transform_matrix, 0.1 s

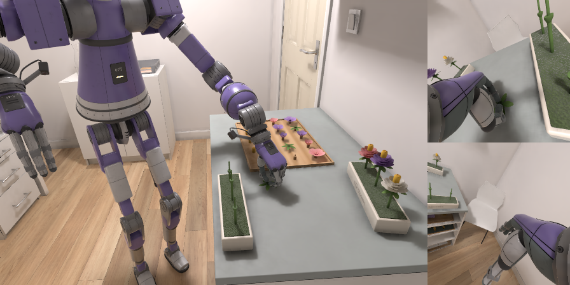R 379 -302 273, 0 0 -100, 100 0 0, 96, tips 15 -12 123, 21 106 124, 4 106 125, -13 107 122. L 542 232 17, 0 0 -100, -100 8 0, 0, tips 18 -35 106, 19 -56 108, 6 -43 68, -10 -41 60. Base. Camera 994 -301 542, -72 52 -47, 61 79 -6
right matrix: 0.001 1.000 0.000 0.379 1.000 -0.001 0.000 -0.302 0.000 0.000 -1.000 0.273; gripper: 0.096; thumb: 0.015 -0.012 0.123; index: 0.021 0.106 0.124; middle: 0.004 0.106 0.125; ring: -0.013 0.107 0.122
left matrix: -0.079 -0.997 0.001 0.542 -0.997 0.079 0.003 0.232 -0.003 -0.001 -1.000 0.017; gripper: 0.000; thumb: 0.018 -0.035 0.106; index: 0.019 -0.056 0.108; middle: 0.006 -0.043 0.068; ring: -0.010 -0.041 0.060
base: 0.000 0.000 0.000

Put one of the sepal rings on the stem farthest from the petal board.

left matrix: -0.080 -0.997 0.001 0.548 -0.997 0.080 0.003 0.215 -0.003 -0.001 -1.000 0.018; thumb: 0.018 -0.037 0.106; index: 0.020 -0.054 0.107; ring: -0.010 -0.041 0.061
